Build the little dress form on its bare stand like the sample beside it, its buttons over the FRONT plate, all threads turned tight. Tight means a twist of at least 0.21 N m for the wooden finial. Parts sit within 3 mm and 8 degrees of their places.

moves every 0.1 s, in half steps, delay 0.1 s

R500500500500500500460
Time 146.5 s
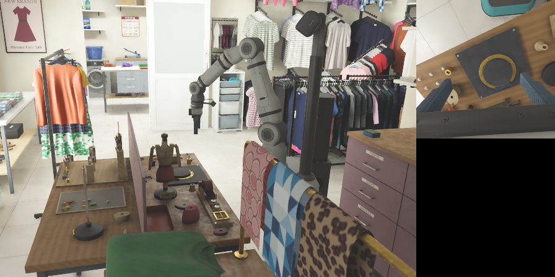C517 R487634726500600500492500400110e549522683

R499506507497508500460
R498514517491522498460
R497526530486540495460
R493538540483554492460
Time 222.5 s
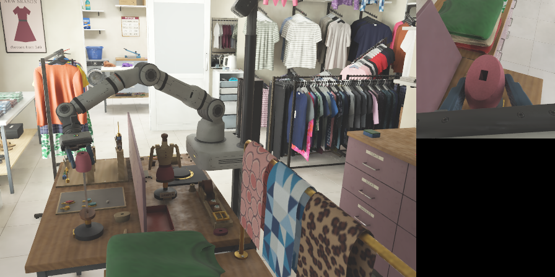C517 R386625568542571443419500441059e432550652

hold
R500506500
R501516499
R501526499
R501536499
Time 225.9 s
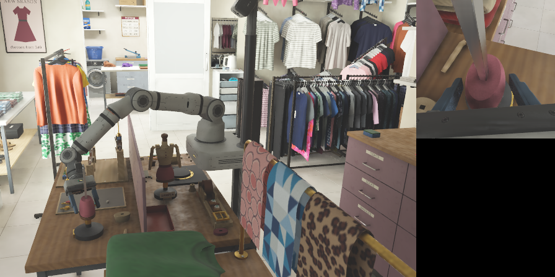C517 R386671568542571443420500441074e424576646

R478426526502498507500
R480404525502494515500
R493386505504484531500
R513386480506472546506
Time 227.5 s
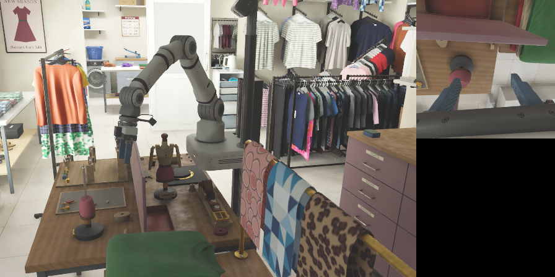C517 R429617563482597484552495415080e478518647

R577504505524430536500
R572514504524430536500
R570522504524430533500
R565526506525430531500
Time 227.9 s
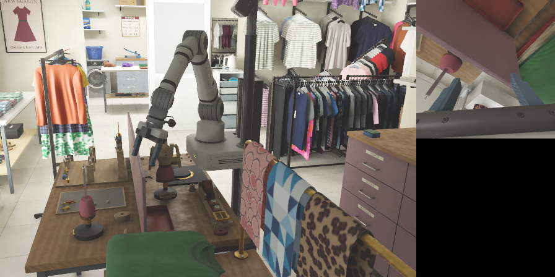C517 R445618564465593486584525453080e489514648

R561530504528430531500
R560536503528430531500
R560540503527428530500
R558540505527428527500
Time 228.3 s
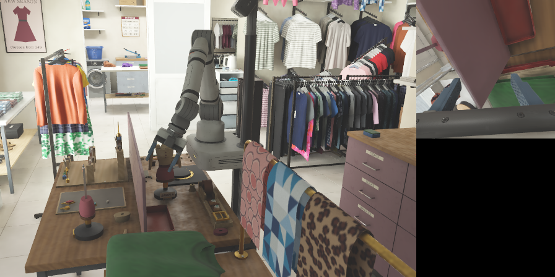C517 R458625565452586482587549505080e497515646

R558542505528428526500
R558546502529428527500
R560548503528428526500
R560548503527428524500
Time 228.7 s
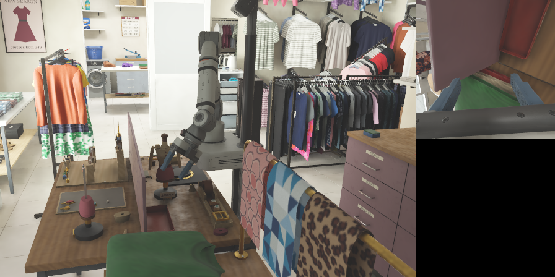C517 R470634566447580473560558556080e503517643

R560548506527428524500
R560552506528426523500
R563552506528426523500
R563552509526426522500
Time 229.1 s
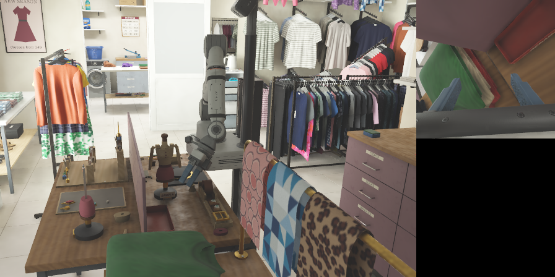C517 R482644567451578461512550586080e509520638

R563554509526426522500
R565554509526426519500
R564556510526424519500
R566558511525424520500
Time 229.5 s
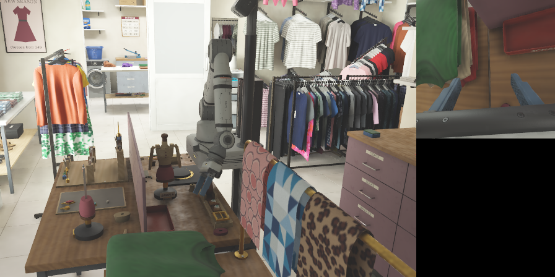C517 R496655569462580453458531585080e513525634

R566560514523424519500
R566562514522424517500
R559564513521428516500
R550564511518436513500
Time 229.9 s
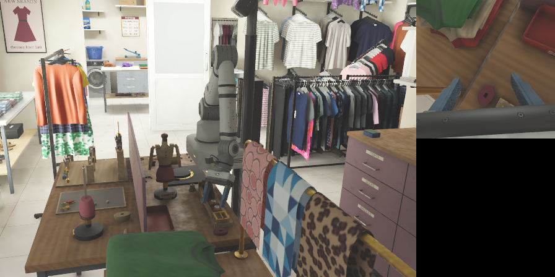C517 R509668572477583450416510554080e518532628

R534556507513456509500
R519542503509474505500
R507522501
R500508500
